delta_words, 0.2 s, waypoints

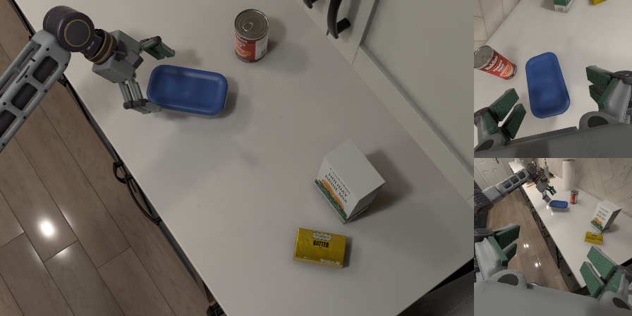R -23 970 -15, -19 54 82, 95 32 1, 112. L -159 1184 595, 63 77 -8, -19 5 -98, 112. Camera 1311, 0 94 34, 100 0 0

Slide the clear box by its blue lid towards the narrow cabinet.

R right 0 tipaway 0 open 1 L right 6 down 8 away 16 tipnear 1 ccw 1 tipleft 6
